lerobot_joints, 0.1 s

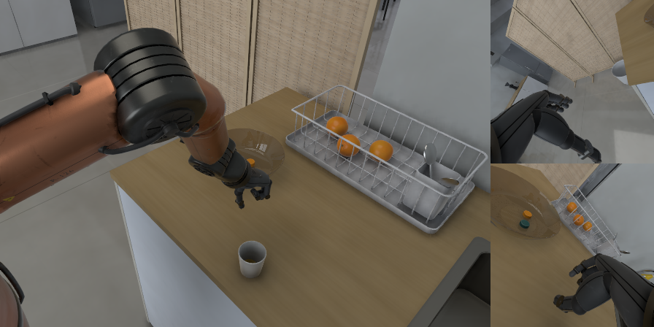R joints 70 40 25 105 -130 29 115, 375 -579 108, 0 -1 -100, 56 -83 0, 26, tips 13 13 104, 12 66 105, 5 37 63, -8 34 55. L joints -51 29 -21 125 100 -25 -78, 430 -10 288, 0 0 -100, -100 0 0, 81, tips 13 10 103, 18 -89 104, 3 -89 105, -11 -90 102. Torso joints 255. Camera -236 -549 741, 76 -1 -65, 2 -100 5
{"right_j1.pos": 69.8, "right_j2.pos": 39.7, "right_j3.pos": 25.4, "right_j4.pos": 104.8, "right_j5.pos": -129.6, "right_j6.pos": 29.4, "right_j7.pos": 115.5, "right_grip.pos": 32, "right_thumb_x.pos": 12.8, "right_thumb_y.pos": 13.2, "right_thumb_z.pos": 104.0, "right_index_x.pos": 12.3, "right_index_y.pos": 65.8, "right_index_z.pos": 104.9, "right_middle_x.pos": 5.2, "right_middle_y.pos": 36.9, "right_middle_z.pos": 62.6, "right_ring_x.pos": -8.2, "right_ring_y.pos": 33.9, "right_ring_z.pos": 55.4, "left_j1.pos": -51.3, "left_j2.pos": 29.0, "left_j3.pos": -21.4, "left_j4.pos": 124.9, "left_j5.pos": 99.5, "left_j6.pos": -24.7, "left_j7.pos": -78.0, "left_grip.pos": 100, "left_thumb_x.pos": 12.6, "left_thumb_y.pos": 10.3, "left_thumb_z.pos": 103.3, "left_index_x.pos": 17.7, "left_index_y.pos": -89.0, "left_index_z.pos": 104.3, "left_middle_x.pos": 3.4, "left_middle_y.pos": -89.5, "left_middle_z.pos": 105.3, "left_ring_x.pos": -10.6, "left_ring_y.pos": -90.1, "left_ring_z.pos": 102.1, "t1.pos": 255.4}

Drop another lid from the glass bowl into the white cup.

{"right_j1.pos": 61.7, "right_j2.pos": 43.8, "right_j3.pos": 23.0, "right_j4.pos": 96.1, "right_j5.pos": -118.9, "right_j6.pos": 30.3, "right_j7.pos": 107.5, "right_grip.pos": 32, "right_thumb_x.pos": 12.9, "right_thumb_y.pos": 13.6, "right_thumb_z.pos": 104.0, "right_index_x.pos": 12.3, "right_index_y.pos": 65.9, "right_index_z.pos": 104.9, "right_middle_x.pos": 5.2, "right_middle_y.pos": 36.9, "right_middle_z.pos": 62.8, "right_ring_x.pos": -8.2, "right_ring_y.pos": 34.0, "right_ring_z.pos": 55.0, "left_j1.pos": -51.2, "left_j2.pos": 29.0, "left_j3.pos": -21.4, "left_j4.pos": 124.9, "left_j5.pos": 99.6, "left_j6.pos": -24.7, "left_j7.pos": -78.1, "left_grip.pos": 100, "left_thumb_x.pos": 12.6, "left_thumb_y.pos": 10.3, "left_thumb_z.pos": 103.3, "left_index_x.pos": 17.7, "left_index_y.pos": -89.0, "left_index_z.pos": 104.3, "left_middle_x.pos": 3.4, "left_middle_y.pos": -89.5, "left_middle_z.pos": 105.3, "left_ring_x.pos": -10.6, "left_ring_y.pos": -90.1, "left_ring_z.pos": 102.1, "t1.pos": 255.4}
